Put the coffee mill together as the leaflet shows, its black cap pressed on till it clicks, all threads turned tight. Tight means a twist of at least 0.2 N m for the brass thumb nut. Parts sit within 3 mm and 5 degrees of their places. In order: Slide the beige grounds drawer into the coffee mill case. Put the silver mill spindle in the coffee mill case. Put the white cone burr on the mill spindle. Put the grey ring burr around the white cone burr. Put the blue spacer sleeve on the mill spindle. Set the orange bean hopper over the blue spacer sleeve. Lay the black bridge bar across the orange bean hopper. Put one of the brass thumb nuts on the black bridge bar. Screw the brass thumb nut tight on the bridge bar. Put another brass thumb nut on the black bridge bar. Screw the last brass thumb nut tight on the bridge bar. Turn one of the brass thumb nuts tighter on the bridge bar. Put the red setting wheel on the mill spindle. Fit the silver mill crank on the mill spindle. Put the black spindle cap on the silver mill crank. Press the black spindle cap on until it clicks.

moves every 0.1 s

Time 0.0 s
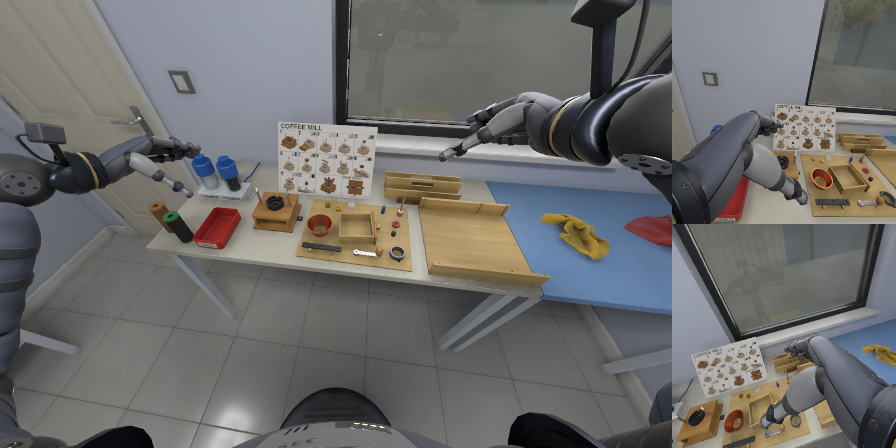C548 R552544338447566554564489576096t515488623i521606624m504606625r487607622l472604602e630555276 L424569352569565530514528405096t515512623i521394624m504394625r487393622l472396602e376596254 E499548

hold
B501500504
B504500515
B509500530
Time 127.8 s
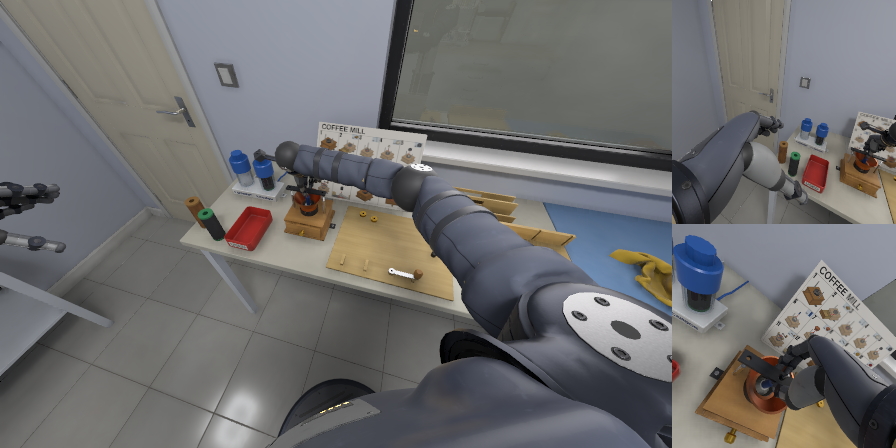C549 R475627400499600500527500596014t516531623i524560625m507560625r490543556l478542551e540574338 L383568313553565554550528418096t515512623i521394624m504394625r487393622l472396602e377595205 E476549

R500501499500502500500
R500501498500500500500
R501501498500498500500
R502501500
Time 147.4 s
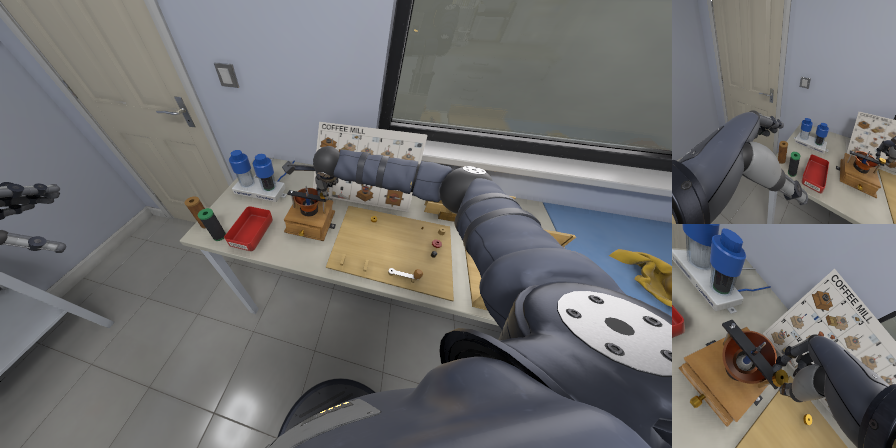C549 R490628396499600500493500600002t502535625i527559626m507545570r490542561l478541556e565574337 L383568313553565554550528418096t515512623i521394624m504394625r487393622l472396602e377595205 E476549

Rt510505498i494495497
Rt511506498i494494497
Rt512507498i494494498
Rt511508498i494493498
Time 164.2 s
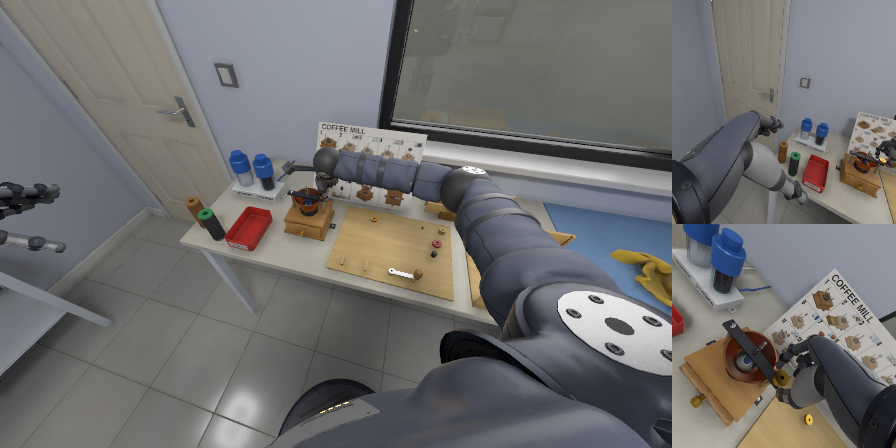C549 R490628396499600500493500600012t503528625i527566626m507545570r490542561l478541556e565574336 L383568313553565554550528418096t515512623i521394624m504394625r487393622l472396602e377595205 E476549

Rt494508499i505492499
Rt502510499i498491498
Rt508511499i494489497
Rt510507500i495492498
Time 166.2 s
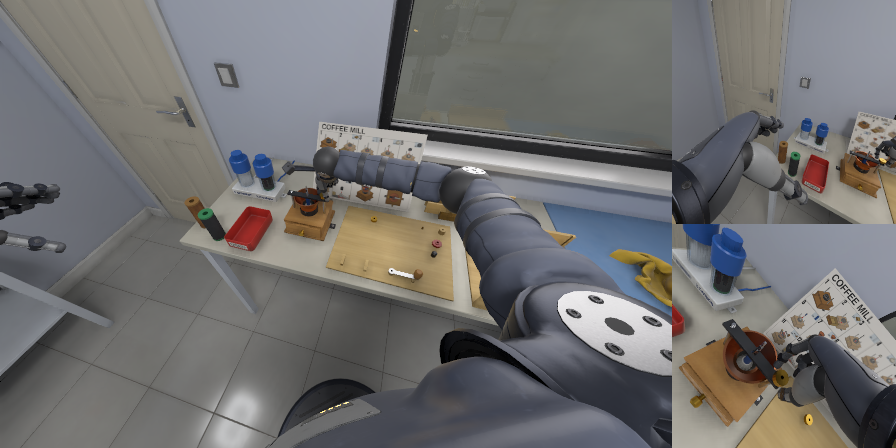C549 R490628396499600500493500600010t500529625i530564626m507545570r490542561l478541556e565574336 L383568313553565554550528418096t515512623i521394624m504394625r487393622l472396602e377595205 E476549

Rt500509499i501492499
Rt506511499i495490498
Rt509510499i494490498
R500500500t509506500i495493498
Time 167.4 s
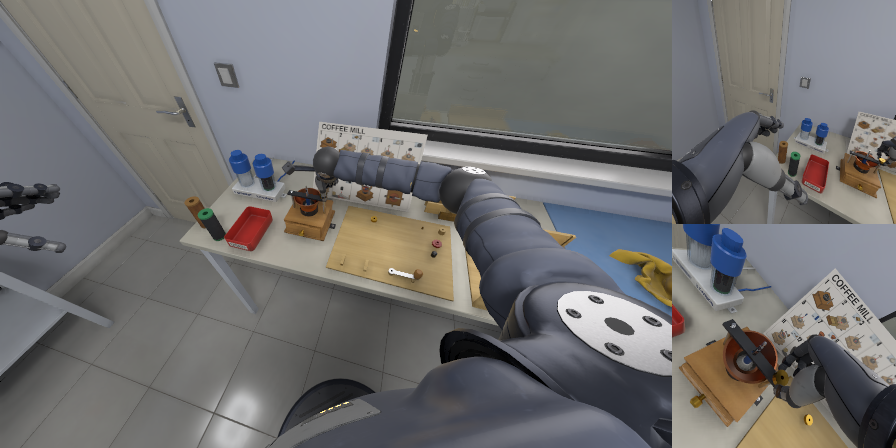C549 R490628396499600500493500600010t512530625i517564626m507545570r490542561l478541556e565574336 L383568313553565554550528418096t515512623i521394624m504394625r487393622l472396602e377595205 E476549

Rt503498500i497501500
Rt502496500i499504500
Rt500496500i501504500
Rt495498500i506502500
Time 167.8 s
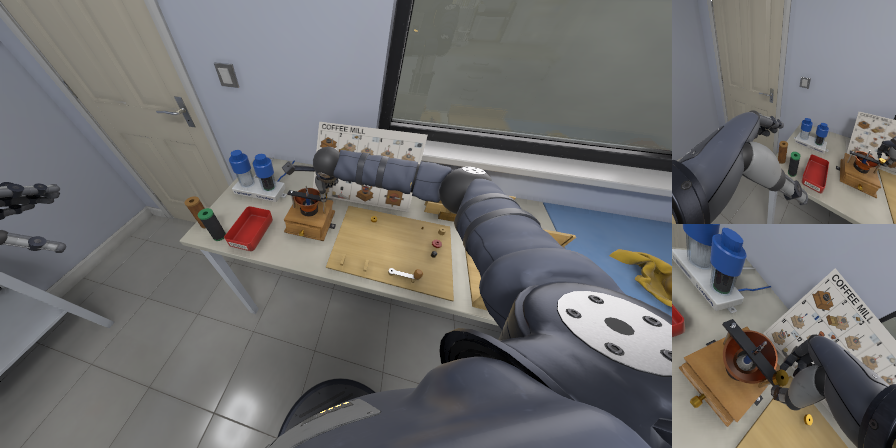C549 R490628396499600500493500600015t515526625i516568626m507545570r490542561l478541556e565574337 L383568313553565554550528418096t515512623i521394624m504394625r487393622l472396602e377595205 E476549

Rt489502500i511499500
Rt485506500i513495500
Rt488508500i510493500
Rt496508499i504492499
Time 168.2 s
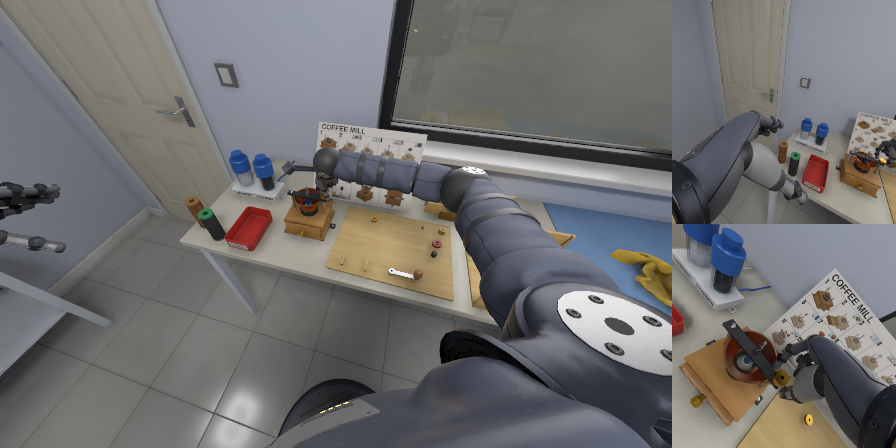C549 R490628396499600500493500600008t499531625i530563626m507545570r490542561l478541556e565574336 L383568313553565554550528418096t515512623i521394624m504394625r487393622l472396602e377595205 E476549

Rt504510499i498490498
Rt508511499i494489498
Rt509506500i495493499
hold
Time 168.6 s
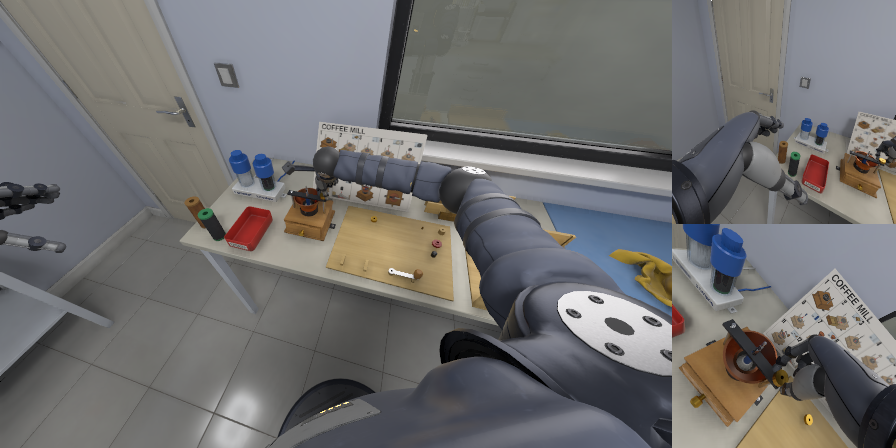C549 R490628396499600500493500600002t502535625i527559626m507545570r490542561l478541556e565574337 L383568313553565554550528418096t515512623i521394624m504394625r487393622l472396602e377595205 E476549

Rt509506499i495494497
Rt510506498i495494497
Rt511506498i494495497
Rt512507498i494494497
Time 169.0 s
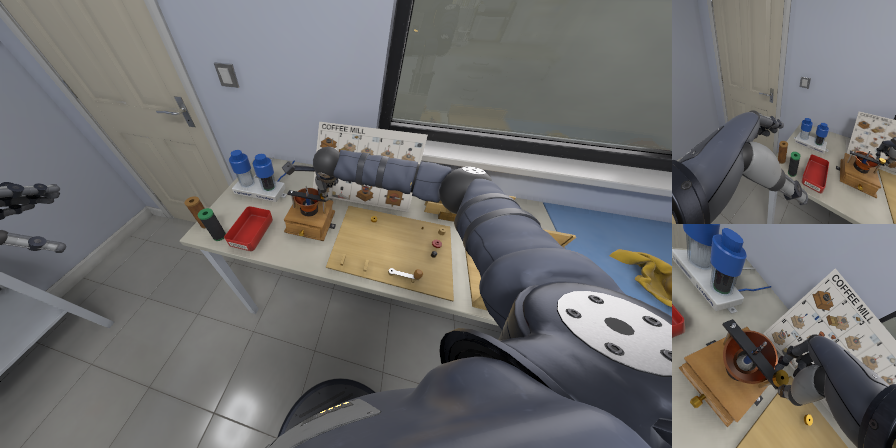C549 R490628396499600500493500600006t505532624i523562626m507545570r490542561l478541556e565574336 L383568313553565554550528418096t515512623i521394624m504394625r487393622l472396602e377595205 E476549

Rt512508498i494493497
Rt511509497i495492497
Rt509510497i496491497
Rt504500500i497501500
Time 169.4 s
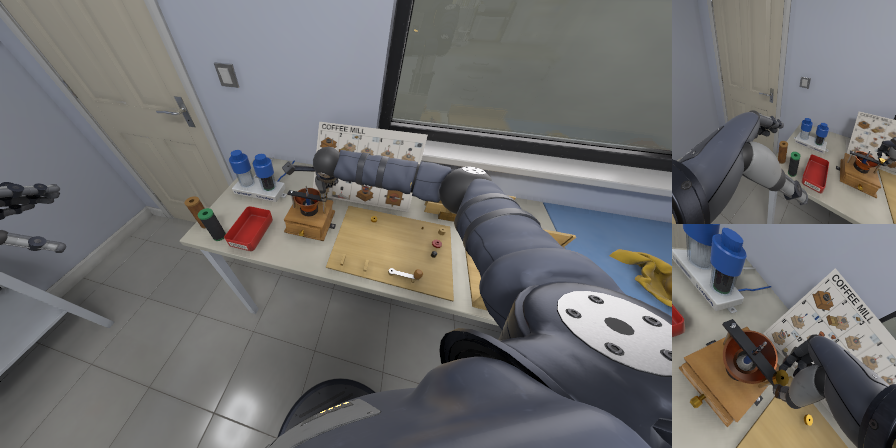C549 R490629396499600500493500600010t513530625i516564626m507545570r490542561l478541556e565574336 L383568313553565554550528418096t515512623i521394624m504394625r487393622l472396602e377595205 E476549

Rt502497500i499503500
Rt501496500i500504500
Rt497497500i503503500
Rt491500500i509500500
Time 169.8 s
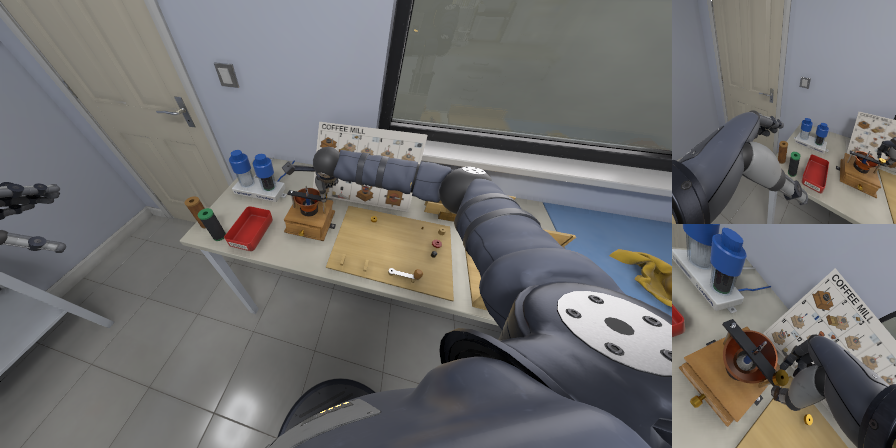C549 R490628396499600500493500600016t513526625i517568626m507545570r490542561l478541556e565574337 L383568313553565554550528418096t515512623i521394624m504394625r487393622l472396602e377595205 E476549

Rt486504500i513496500
Rt486507500i513493500
Rt493508499i507492499
Rt501510499i499491499
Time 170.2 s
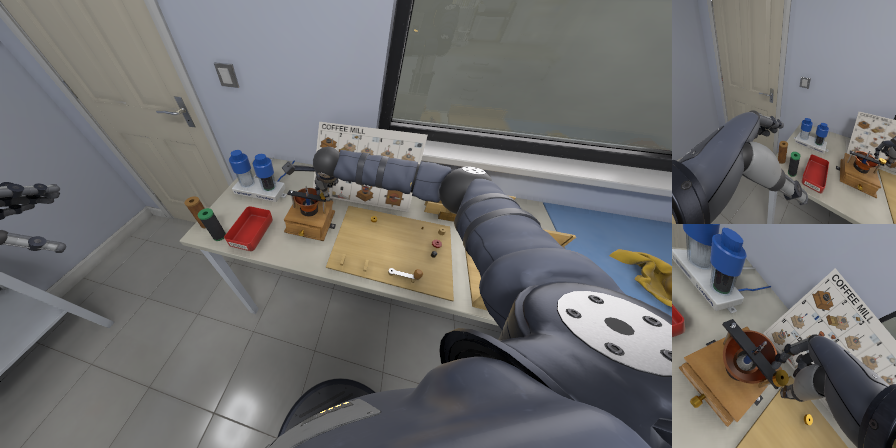C549 R490628396499600500493500600005t499533625i531561625m507545570r490542561l478541556e565574336 L383568313553565554550528418096t515512623i521394624m504394625r487393622l472396602e377595205 E476549

Rt508511499i495490498
Rt508509499i494490498
Rt509506500i496494498
Ri495494497
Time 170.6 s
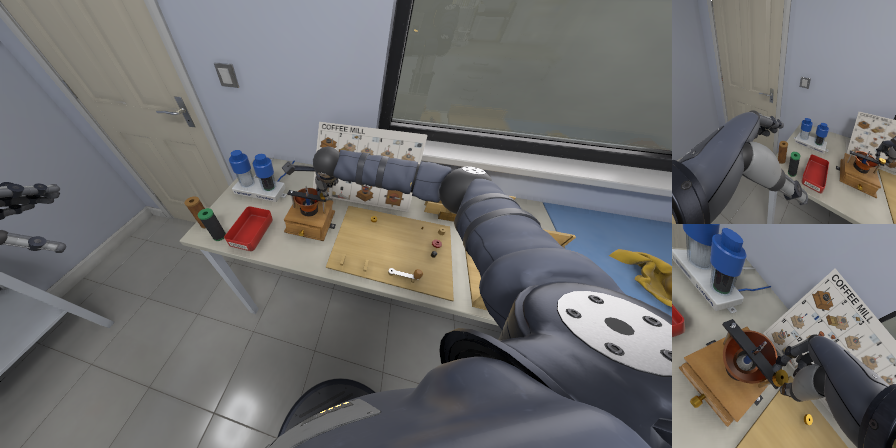C549 R490628396499600500493500600002t502535625i527559626m507545570r490542561l478541556e565574337 L383568313553565554550528418096t515512623i521394624m504394625r487393622l472396602e377595205 E476549

Rt510505499i495494497
Rt511505498i494494497
Rt512506498i494494498
Rt512507497i494493497
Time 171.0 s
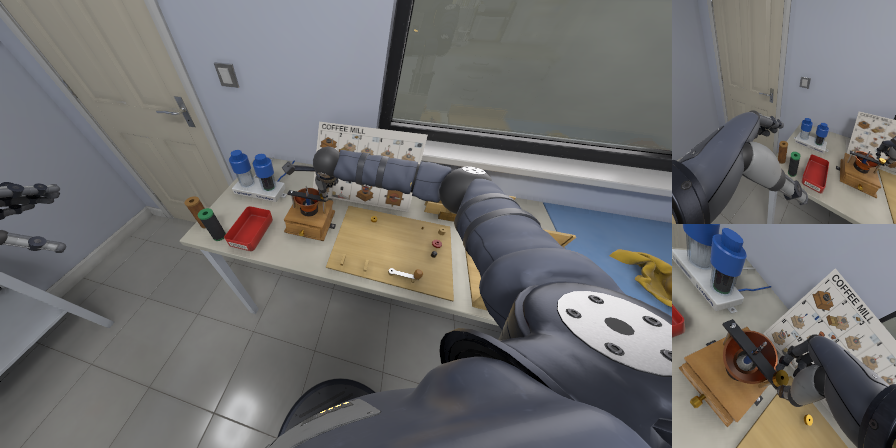C549 R490628396499600500493500600008t507531625i522562626m507545570r490542561l478541556e565574336 L383568313553565554550528418096t515512623i521394624m504394625r487393622l472396602e377595205 E476549

Rt511509497i494492497
Rt510510497
Ri498491497
Rt503498500i499502500
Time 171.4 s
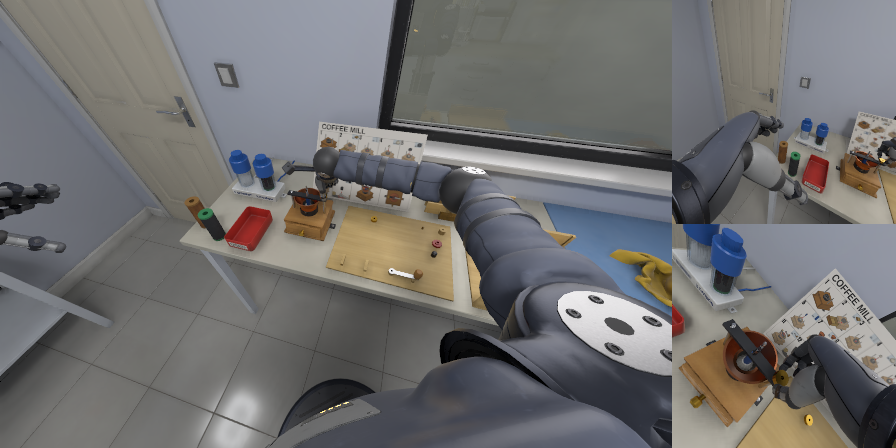C549 R490629396499600500493500600010t514529624i516564626m507545570r490542561l478541556e565574336 L383568313553565554550528418096t515512623i521394624m504394625r487393622l472396602e377595205 E476549

Rt501495500i499505500
Rt499496500i501504500
Rt493498500i506502500
Rt488503500i512497500
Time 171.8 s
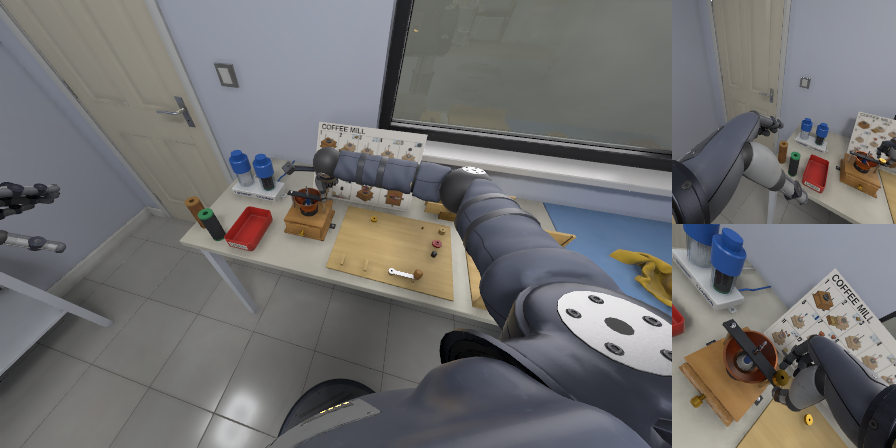C549 R490628396499600500493500600016t511525625i519569626m507545570r490542561l478541556e565574336 L383568313553565554550528418096t515512623i521394624m504394625r487393622l472396602e377595205 E476549

Rt486507500i514494500
Rt490508500i510492500
Rt497509500i502492499
Rt505510499i496490498
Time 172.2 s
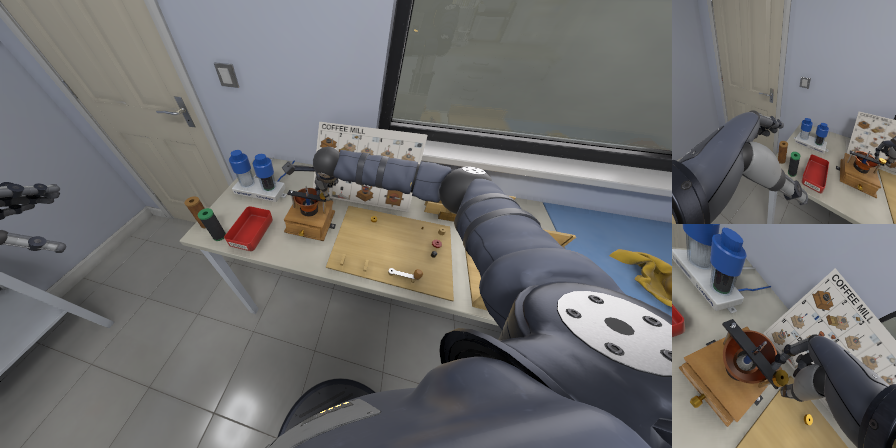C549 R490628396499600500493500600003t500534625i530560625m507545570r490542561l478541556e565574336 L383568313553565554550528418096t515512623i521394624m504394625r487393622l472396602e377595205 E476549

Rt509511499i494489497
Rt509506499i495493498
R500500500t509506499
Rt509505499i495494498
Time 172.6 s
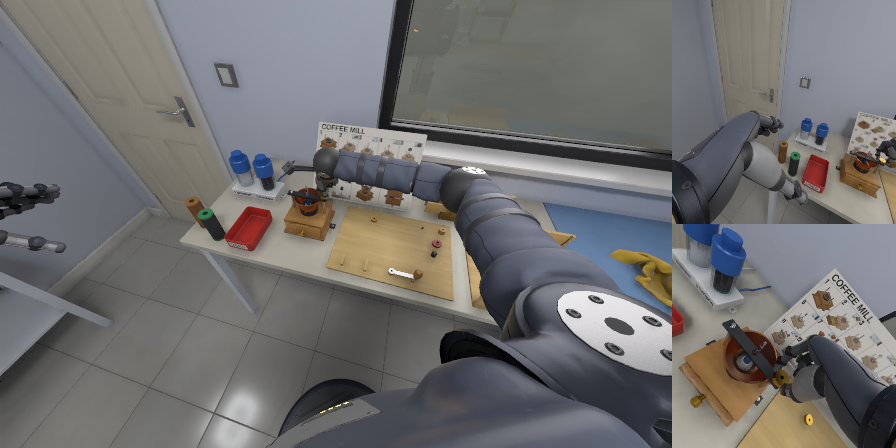C549 R490629396499600500493500600002t502534624i527559625m507545570r490542561l478541556e565574336 L383568313553565554550528418096t515512623i521394624m504394625r487393622l472396602e377595205 E476549

Rt510506499i495495498
Rt511506498i494495497
Rt512507498i494494497
Rt512508497i494493497
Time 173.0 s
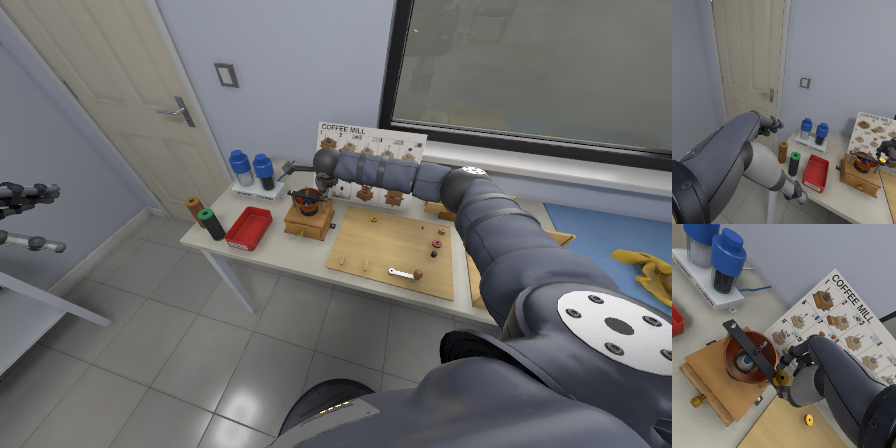C549 R490629396499600500493500600008t508531624i521563626m507545570r490542561l478541556e565574336 L383568313553565554550528418096t515512623i521394624m504394625r487393622l472396602e377595205 E476549

Rt511509497i495492497
hold
Rt504499500i497501500
Rt502496500i499504500
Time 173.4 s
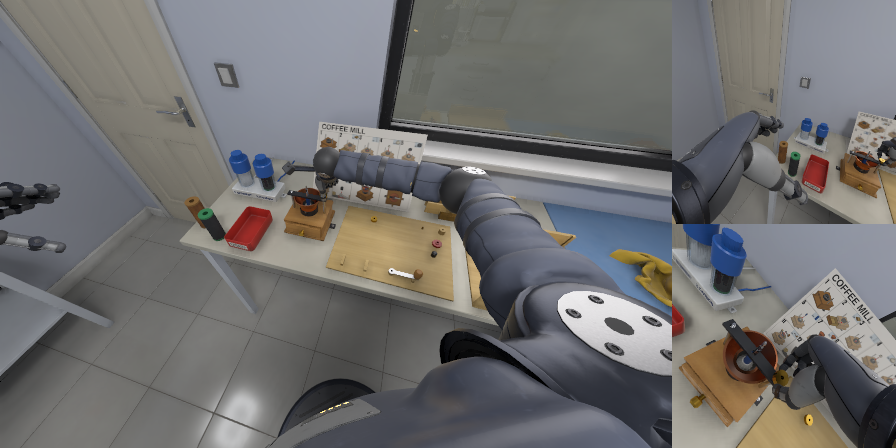C549 R490629396499600500493500600011t514529624i516565626m507545570r490542561l478541556e565574336 L383568313553565554550528418096t515512623i521394624m504394625r487393622l472396602e377595205 E476549

Rt500496500i499504500
Rt496497500i504503500
Rt490501500i510499500
Rt486505500i514495500
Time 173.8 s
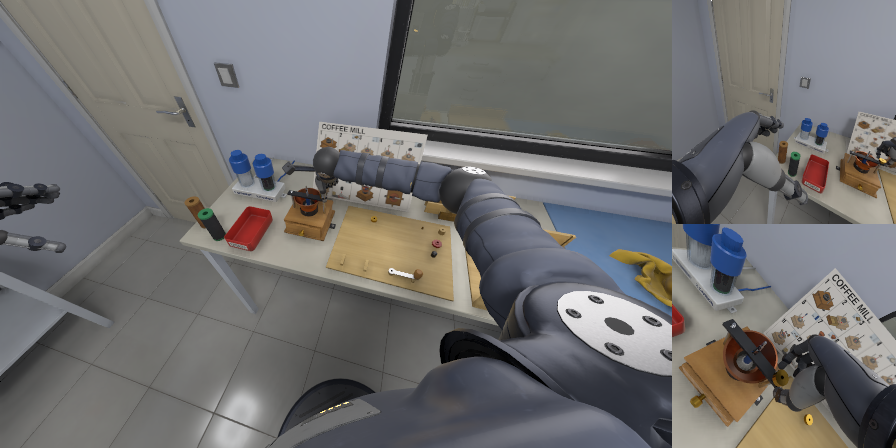C549 R490629396499600500493500600015t508526624i522568626m507545570r490542561l478541556e565574336 L383568313553565554550528418096t515512623i521394624m504394625r487393622l472396602e377595205 E476549

Rt487507500i512493500
Rt494508500i505492500
Rt502510500i498491499
Rt508511499i494489497
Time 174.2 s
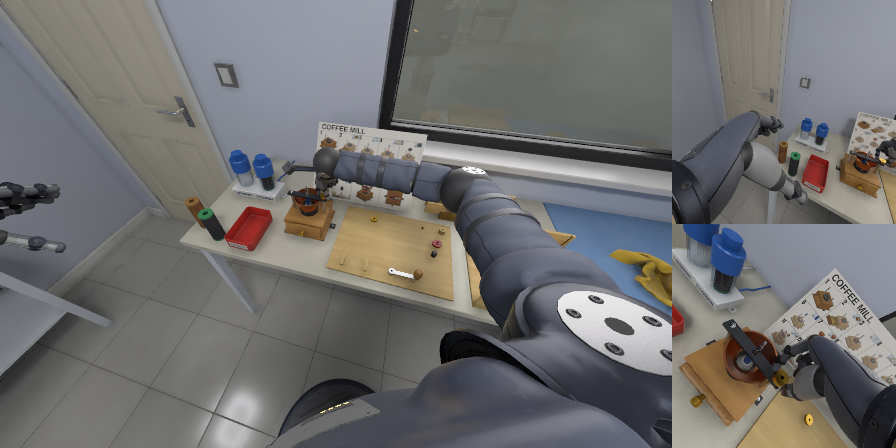C549 R490629396499600500493500600003t500534625i530559626m507545570r490542561l478541556e565574336 L383568313553565554550528418096t515512623i521394624m504394625r487393622l472396602e377595205 E476549

Rt510507500i495492498
Rt509506499i496494498
Ri496494498
Rt510506498i495494497
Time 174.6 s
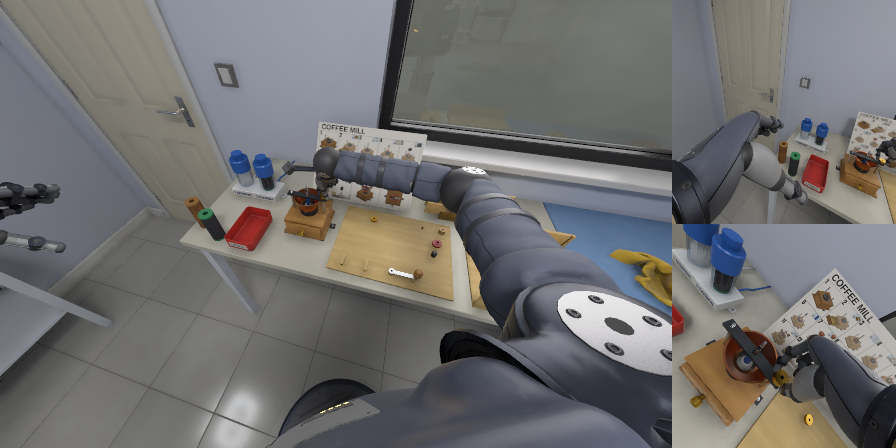C549 R490629396499600500493500600003t503534625i527559626m507545570r490542561l478541556e565574336 L383568313553565554550528418096t515512623i521394624m504394625r487393622l472396602e377595205 E476549

Rt510506498i494494497
Rt511506498i493494497
Rt512507498i494493497
Ri494492497
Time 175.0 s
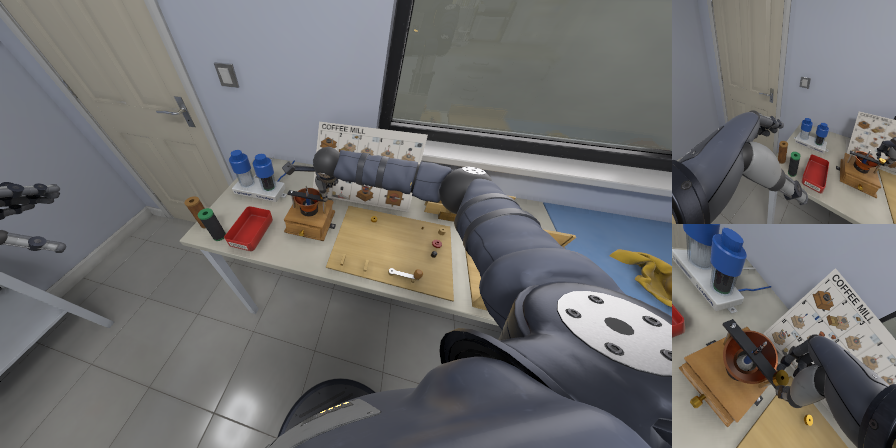C549 R490629396499600500493500600009t509530625i519563626m507545570r490542561l478541556e565574336 L383568313553565554550528418096t515512623i521394624m504394625r487393622l472396602e377595205 E476549

Rt510510497
Rt505500500i497501500
Rt503498500i499503500
Rt501496500i499505500
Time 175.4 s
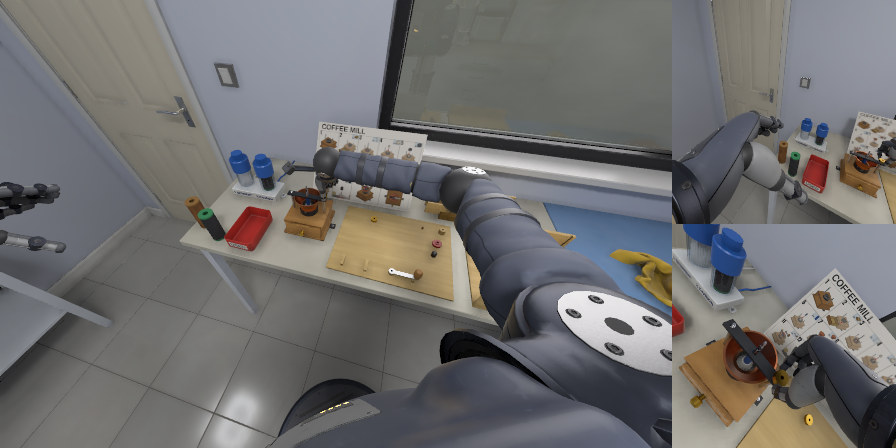C549 R490629396499600500493500600013t515528625i515566626m507545570r490542561l478541556e565574336 L383568313553565554550528418096t515512623i521394624m504394625r487393622l472396602e377595205 E476549

Rt498497500i502503500
Rt492499500i507501500
Rt487503500i513496500
Rt486507500i514493500
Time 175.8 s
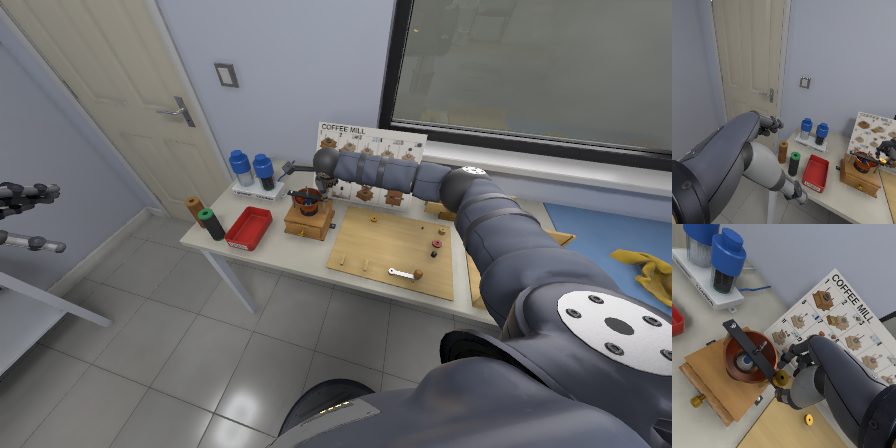C549 R490629396499600500493500600014t505527625i525567626m507545570r490542561l478541556e565574336 L383568313553565554550528418096t515512623i521394624m504394625r487393622l472396602e377595205 E476549

Rt491508499i508492499
Rt499509499i501492499
Rt506510499i495490498
Rt508510499i494490498
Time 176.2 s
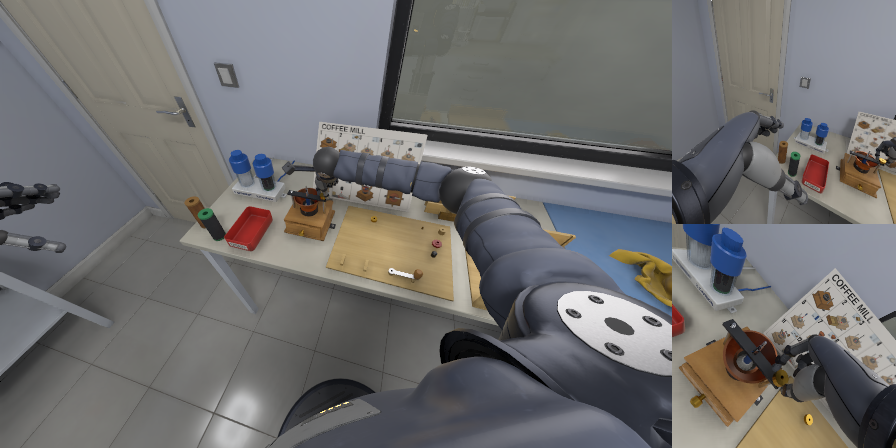C549 R490629396499600500493500600001t501535624i528558625m507545570r490542561l478541556e565574337 L383568313553565554550528418096t515512623i521394624m504394625r487393622l472396602e377595205 E476549

Rt509506500i495493498
Ri496494498
Rt510505499i496494497
Rt511506498i495495497
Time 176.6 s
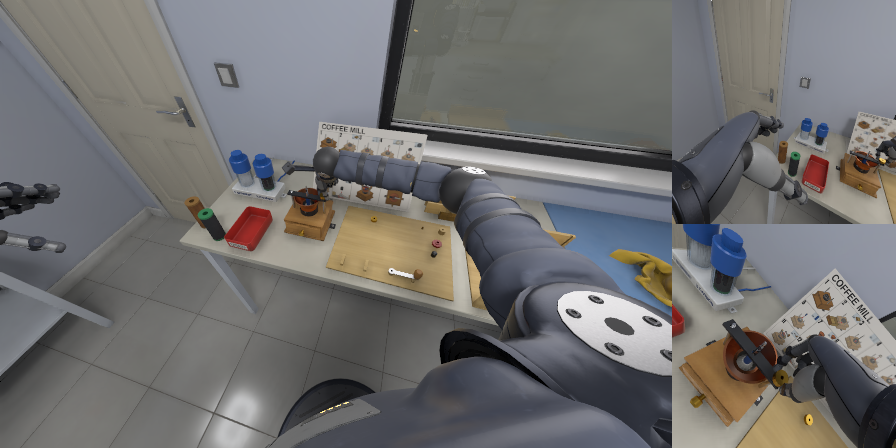C549 R490628396499600500493500600003t503534625i526560625m507545570r490542561l478541556e565574336 L383568313553565554550528418096t515512623i521394624m504394625r487393622l472396602e377595205 E476549

Rt512506498i494494497
Rt512507498i494494498
Rt511508498i494493498
Rt510509497i495492497
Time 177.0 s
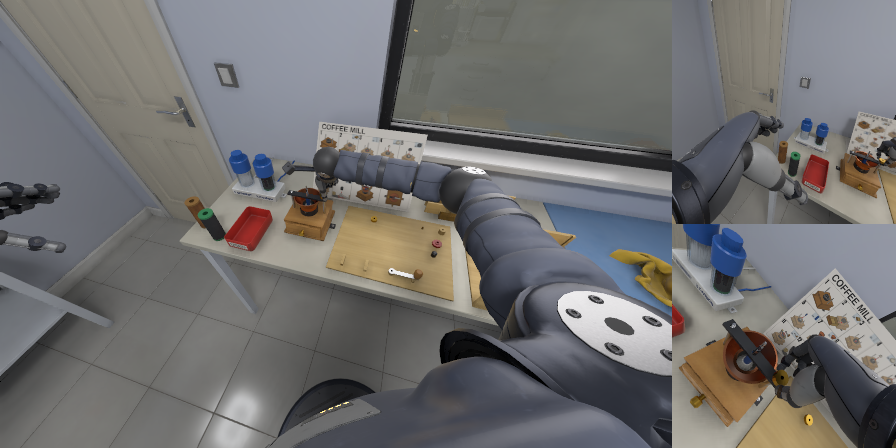C549 R490628396499600500493500600009t510530625i519564626m507545570r490542561l478541556e565574336 L383568313553565554550528418096t515512623i521394624m504394625r487393622l472396602e377595205 E476549

Rt509510497
Rt504498500i498501500
Rt502496500i499504500
Rt499496500i500504500
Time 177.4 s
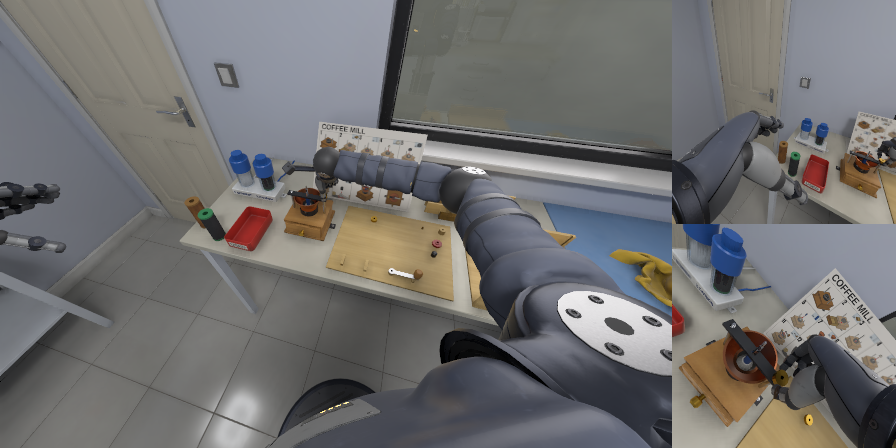C549 R490629396499600500493500600014t515527625i516567626m507545570r490542561l478541556e565574336 L383568313553565554550528418096t515512623i521394624m504394625r487393622l472396602e377595205 E476549

Rt494498500i505502500
Rt489502500i511499500
Rt486506500i514495500
Rt489508500i511493500
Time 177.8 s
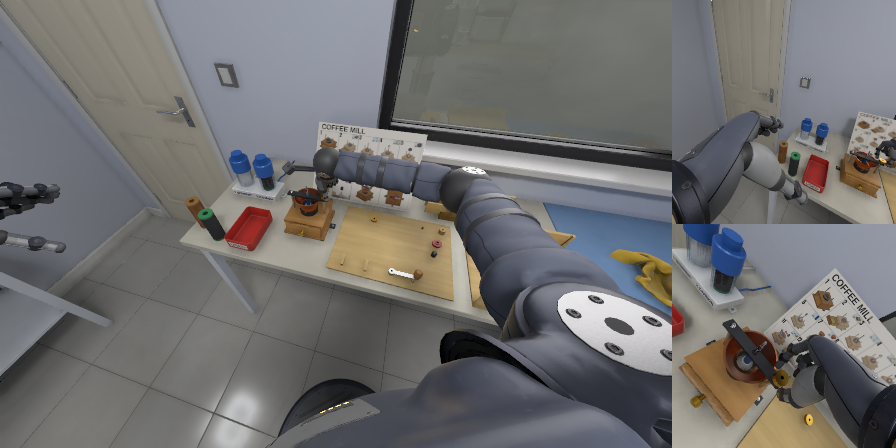C549 R490629396499600500493500600011t502529625i528565626m507545570r490542561l478541556e565574336 L383568313553565554550528418096t515512623i521394624m504394625r487393622l472396602e377595205 E476549

Rt496508499i504492499
Rt504510499i497490498
Rt508510499i494489497
Rt509506500i495493498
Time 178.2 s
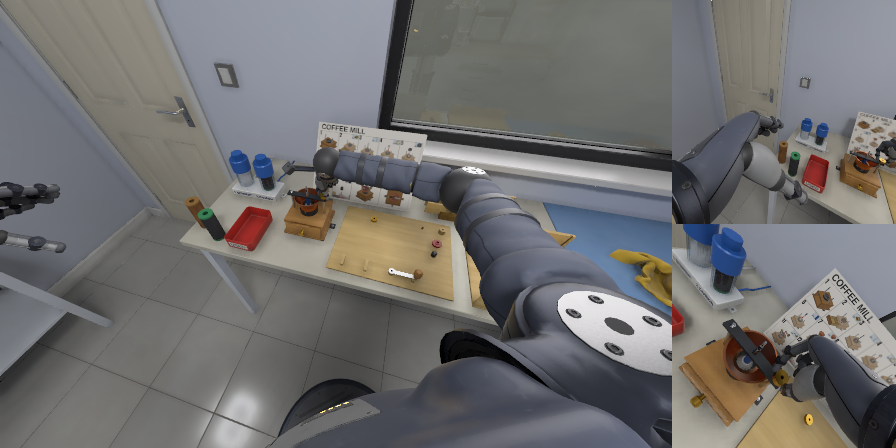C549 R490629396499600500493500600001t502535625i528558625m507545570r490542561l478541556e565574337 L383568313553565554550528418096t515512623i521394624m504394625r487393622l472396602e377595205 E476549

R500500500
Rt509506499i495494498
Rt510506499i495495498
Rt511506498i494495497
Rt512506498i494494497
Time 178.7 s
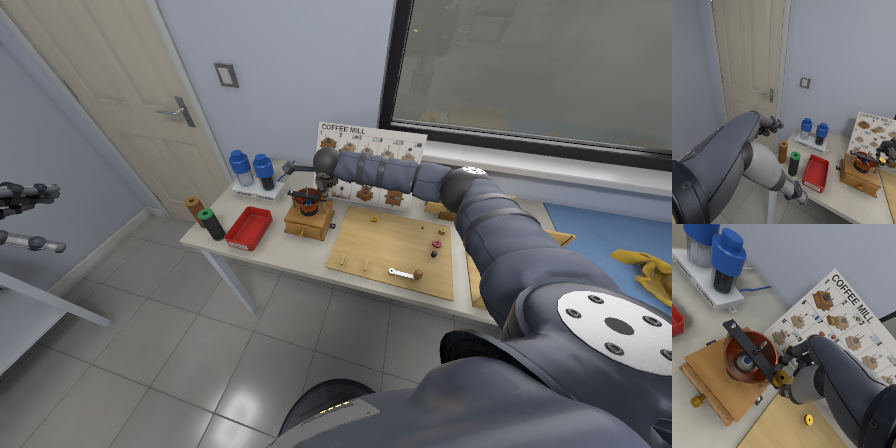C549 R490628396499600500493500600005t504533625i524561626m507545570r490542561l478541556e565574336 L383568313553565554550528418096t515512623i521394624m504394625r487393622l472396602e377595205 E476549

Rt512507497i494493497
Rt511509498i494492498
Rt509510497
Rt504500500i497501500
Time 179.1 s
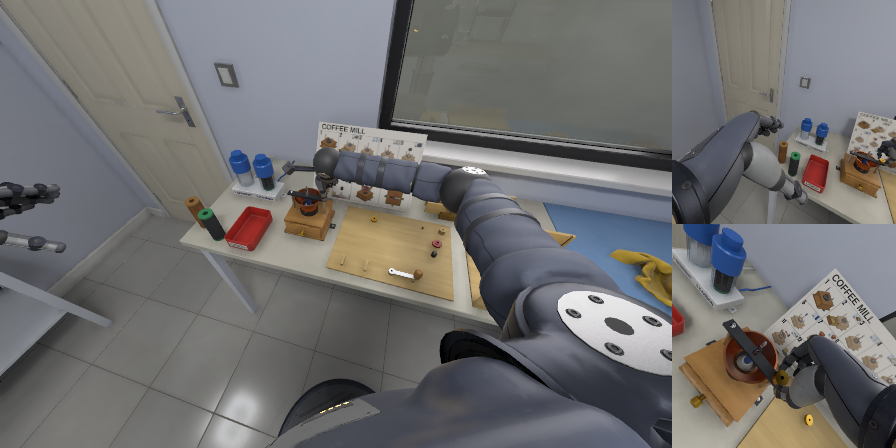C549 R490629396499600500493500600010t513530625i516564626m507545570r490542561l478541556e565574336 L383568313553565554550528418096t515512623i521394624m504394625r487393622l472396602e377595205 E476549

Rt502497500i499503500
Rt501495500i500504500
Rt497497500i503503500
Rt491500500i508500500
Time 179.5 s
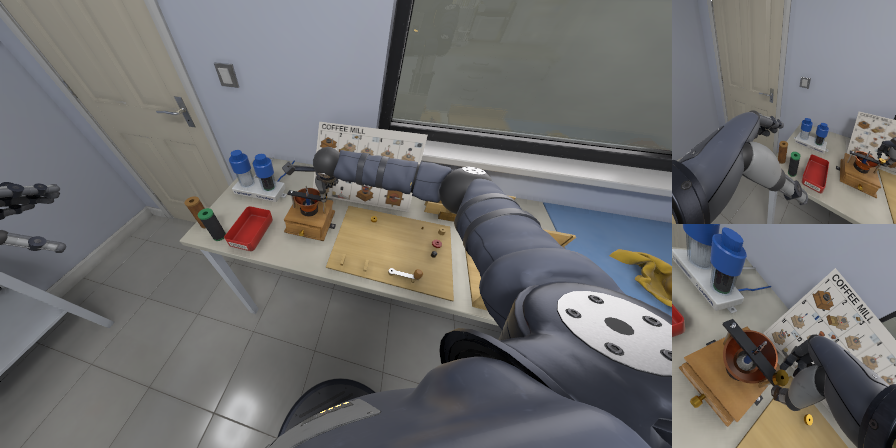C549 R490629396499600500493500600016t514526625i516568626m507545570r490542561l478541556e565574336 L383568313553565554550528418096t515512623i521394624m504394625r487393622l472396602e377595205 E476549

Rt486504500i513496500
R500500500t487507500i513493500
Rt493508499i507492499
Rt501510499i500491498
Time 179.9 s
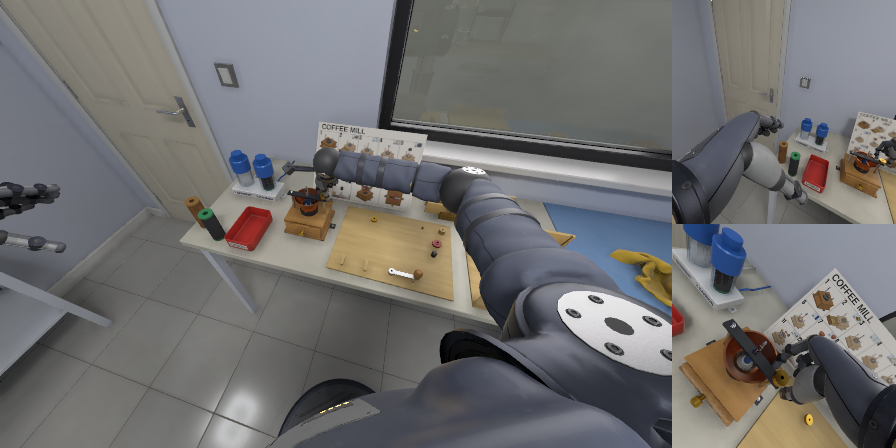C549 R490629396499600500493500600007t499531625i531562626m507545570r490542561l478541556e565574336 L383568313553565554550528418096t515512623i521394624m504394625r487393622l472396602e377595205 E476549

Rt507511499i495490497
Rt508510499i494490497
Rt509506500i495494499
hold
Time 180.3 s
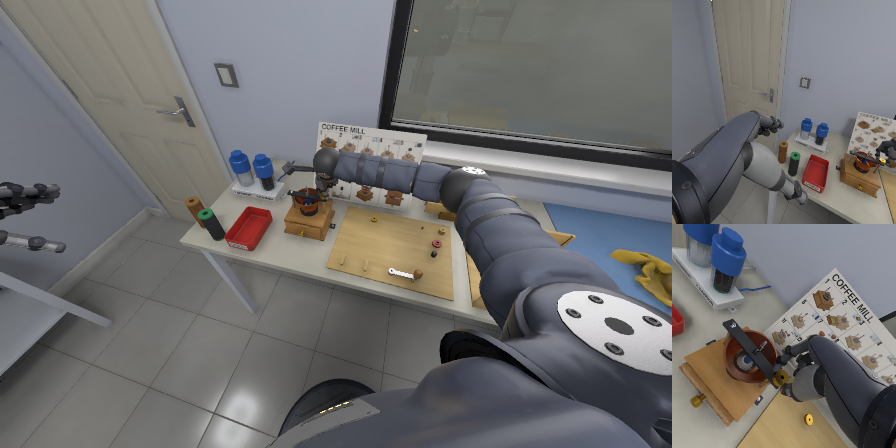C549 R490629396499600500493500600001t501535624i527559625m507545570r490542561l478541556e565574337 L383568313553565554550528418096t515512623i521394624m504394625r487393622l472396602e377595205 E476549

Rt510505499i495494498
Rt511505498i495494497
Rt512506498i494494497
Rt512507498i494494497
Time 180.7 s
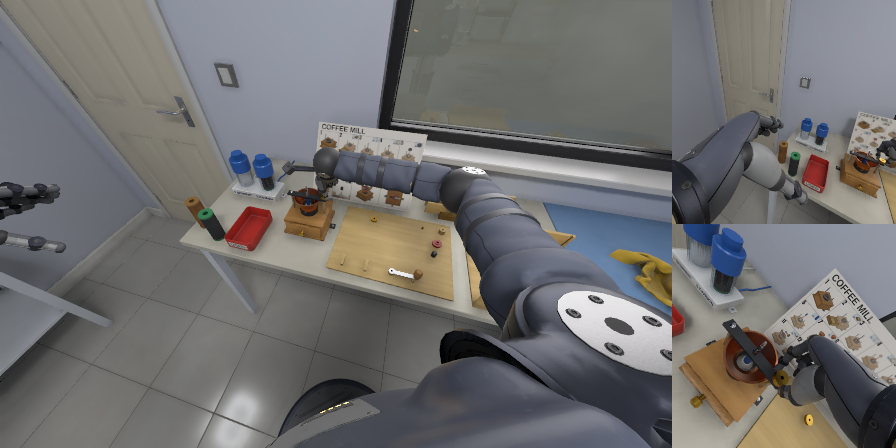C549 R489629396499600500493500600006t506532624i523561626m507545570r490542561l478541556e565574336 L383568313553565554550528418096t515512623i521394624m504394625r487393622l472396602e377595205 E476549

Rt511509497i494493497
Rt510510497i495492497
hold
Rt503498500i498502500
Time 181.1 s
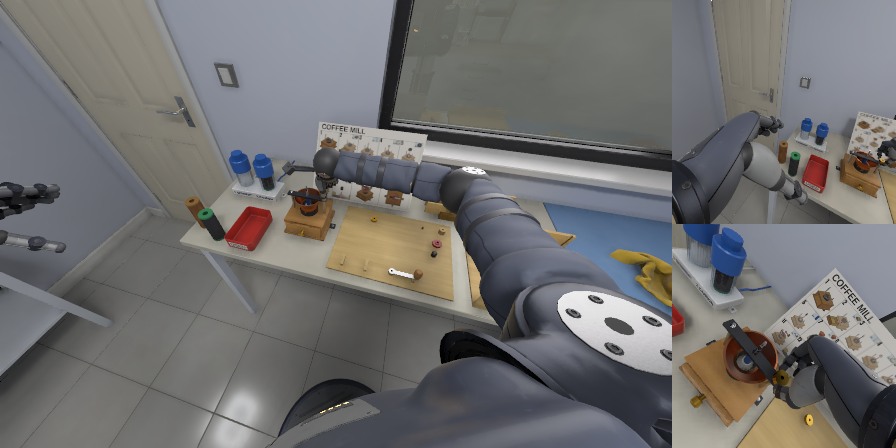C549 R490629396499600500493500600010t513530624i516564625m507545570r490542561l478541556e565574336 L383568313553565554550528418096t515512623i521394624m504394625r487393622l472396602e377595205 E476549

Rt501495500i499505500
Rt499496500i501504500
Rt494498500i507502500
Rt488503500i512497500
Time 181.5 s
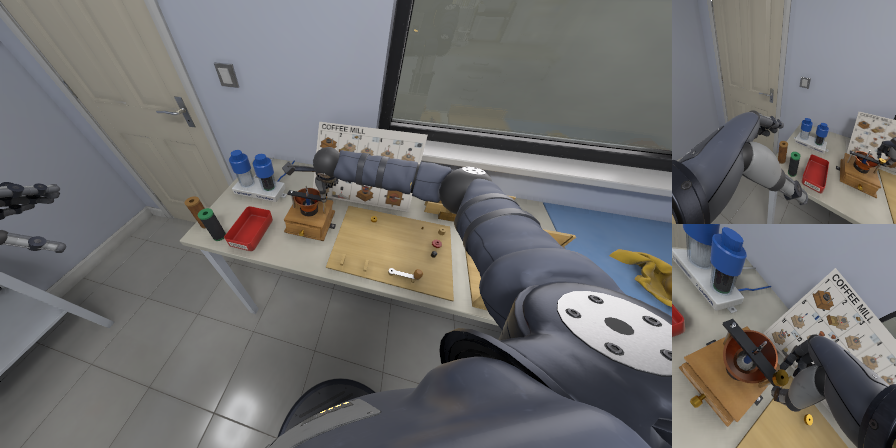C549 R490629396499600500493500600016t513526624i517569626m507545570r490542561l478541556e565574337 L383568313553565554550528418096t515512623i521394624m504394625r487393622l472396602e377595205 E476549

Rt486507500i514494500
Rt489508500i509492500
Rt497509499i502492499
Rt505510499i496490498
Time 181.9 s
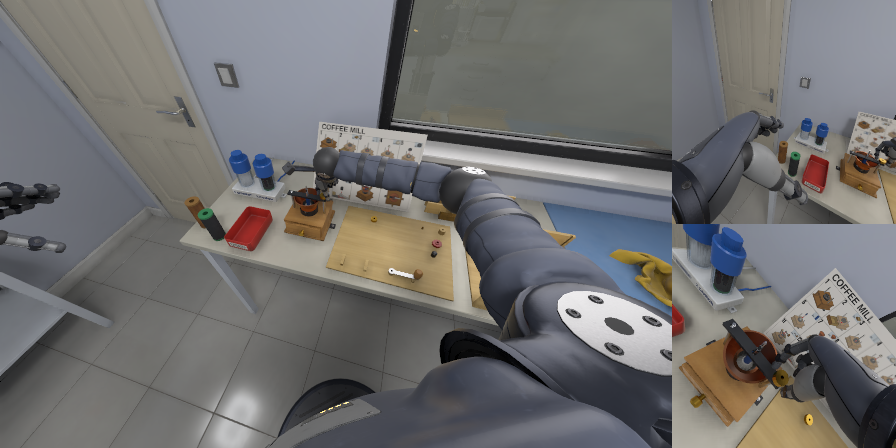C549 R490629396499600500493500600005t499533625i530561626m507545570r490542561l478541556e565574336 L383568313553565554550528418096t515512623i521394624m504394625r487393622l472396602e377595205 E476549

Rt509510499i494489497
Rt509506500i495493498
Rt509506500i496494498
Rt510505499i496494498
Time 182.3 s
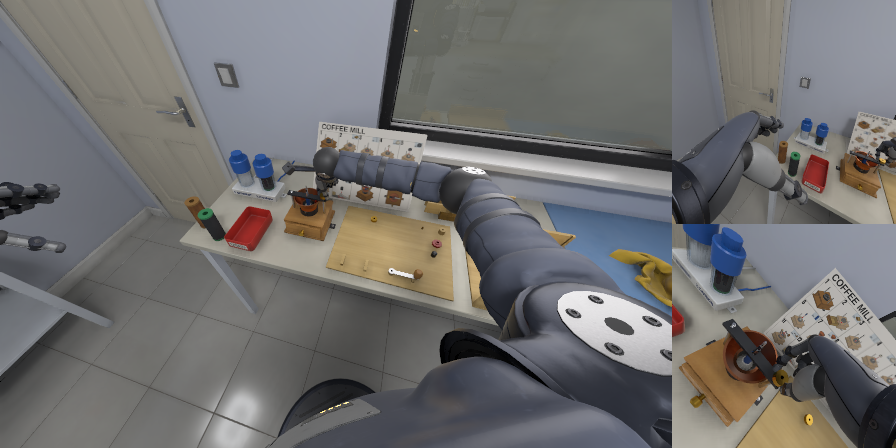C549 R490629396499600500493500600002t502535625i527559625m507545570r490542561l478541556e565574336 L383568313553565554550528418096t515512623i521394624m504394625r487393622l472396602e377595205 E476549

Rt511505499i495494498
Rt512506498i494494497
Rt512507498i494494497
Rt512508497i494493497
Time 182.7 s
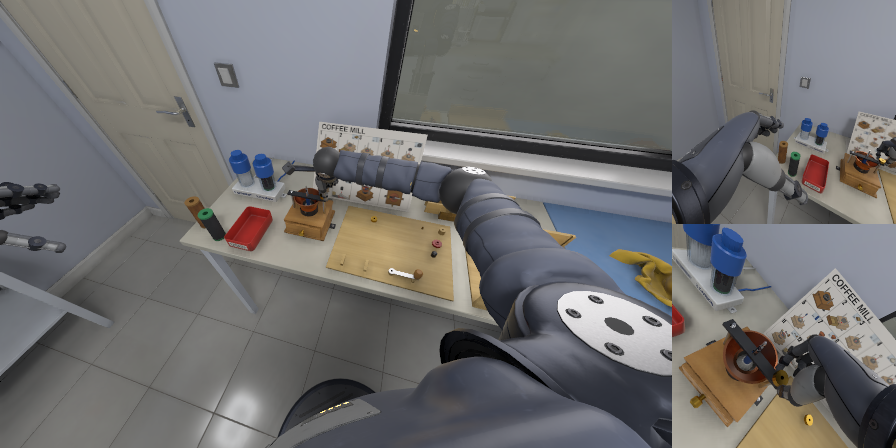C549 R490629396499600500493500600008t507531625i522562626m507545570r490542561l478541556e565574336 L383568313553565554550528418096t515512623i521394624m504394625r487393622l472396602e377595205 E476549

Ri495492497
Rt509510497
Rt503499500i497501500
Rt502496500i498504500
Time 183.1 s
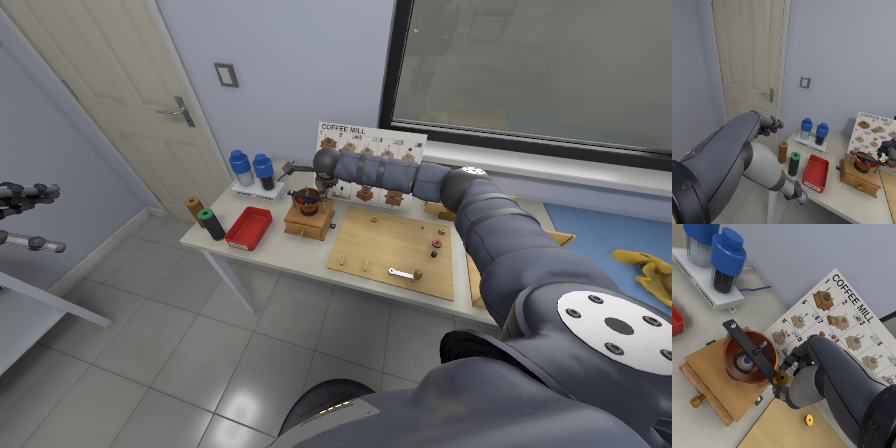C549 R490629396499600500493500600010t514529624i516565626m507545570r490542561l478541556e565574336 L383568313553565554550528418096t515512623i521394624m504394625r487393622l472396602e377595205 E476549

Ri499504500
Rt496497500i504503500
Rt490501500i510499500
Rt485505500i514495500
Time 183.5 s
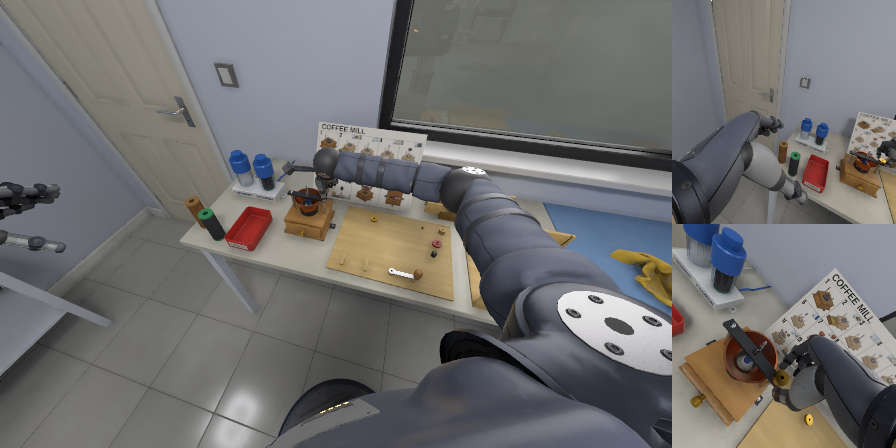C549 R490629396499600500493500600016t511526625i519568626m507545570r490542561l478541556e565574336 L383568313553565554550528418096t515512623i521394624m504394625r487393622l472396602e377595205 E476549

Rt487507500i512493500
Rt494508500i505492500
Rt503510499i499491498
Rt508511499i494489497
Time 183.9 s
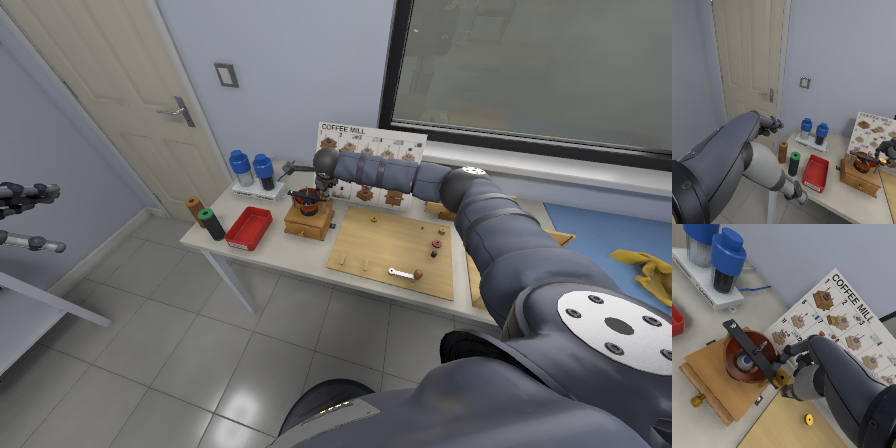C549 R490629396499600500493500600003t500534625i530559625m507545570r490542561l478541556e565574336 L383568313553565554550528418096t515512623i521394624m504394625r487393622l472396602e377595205 E476549

Rt510507500i495492498
hold
Rt509506499i496494498
Rt510506498i495495497
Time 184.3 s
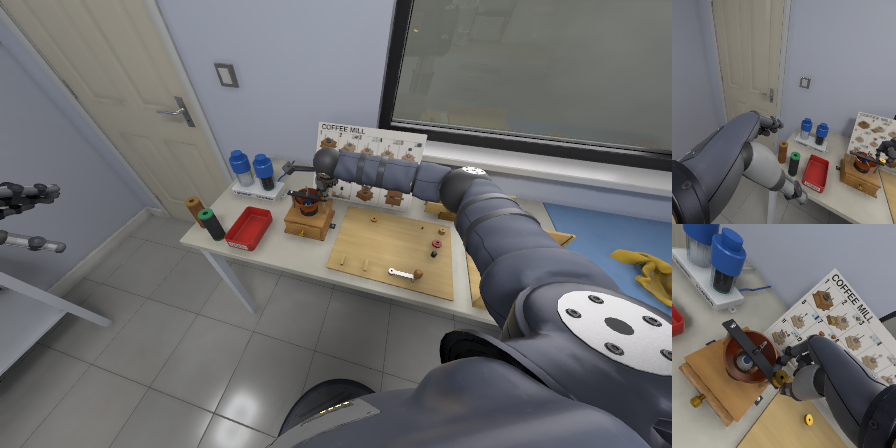C549 R490629396499600500493500600002t502535625i527559626m507545570r490542561l478541556e565574337 L383568313553565554550528418096t515512623i521394624m504394625r487393622l472396602e377595205 E476549

Rt511506498i494495497
Rt511506498i493494497
Rt511507498i493493498
Rt511509497
